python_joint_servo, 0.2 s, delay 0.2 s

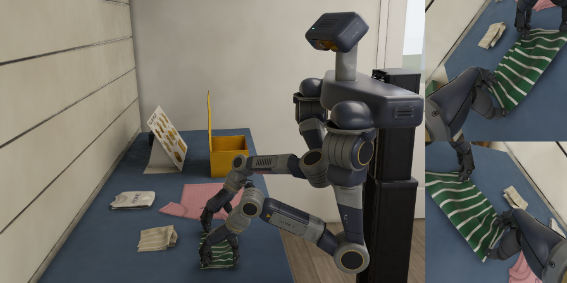R joints -79 68 115 111 -25 -64 -75, 421 -86 21, -4 -1 -100, 93 37 -4, 65, tips 15 7 125, 21 87 126, 4 87 126, -13 87 122, -27 88 109. L joints 37 0 -47 113 7 -80 -11, 416 114 21, -5 2 -100, -92 38 5, 67, tips 15 -5 124, 21 -86 125, 4 -88 126, -13 -87 122, -28 -90 109. Torso joints 577. Base. Camera 403 1216 728, 2 -96 -29, -100 -1 -4
right.servo_j([-1.370, 1.179, 2.009, 1.943, -0.431, -1.119, -1.310])
right.gripper.move(0.065)
right.move_thumb(0.015, 0.007, 0.125)
right.move_index(0.021, 0.087, 0.126)
right.move_middle(0.004, 0.087, 0.126)
right.move_ring(-0.013, 0.087, 0.122)
right.move_little(-0.027, 0.088, 0.109)
left.servo_j([0.643, 0.003, -0.819, 1.973, 0.124, -1.391, -0.196])
left.gripper.move(0.067)
left.move_thumb(0.015, -0.005, 0.124)
left.move_index(0.021, -0.086, 0.125)
left.move_middle(0.004, -0.088, 0.126)
left.move_ring(-0.013, -0.087, 0.122)
left.move_little(-0.028, -0.090, 0.109)
torso.move(0.577)
base.move(0.000, 0.000, 0.000)

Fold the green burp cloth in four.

right.servo_j([-1.365, 1.216, 1.940, 1.992, -0.491, -1.190, -1.308])
right.gripper.move(0.066)
right.move_thumb(0.015, 0.006, 0.124)
right.move_ring(-0.013, 0.088, 0.122)
right.move_little(-0.028, 0.090, 0.109)
left.servo_j([0.641, 0.070, -0.810, 2.027, 0.189, -1.479, -0.198])
left.move_index(0.021, -0.087, 0.125)
left.move_middle(0.004, -0.088, 0.125)
left.move_ring(-0.013, -0.088, 0.122)
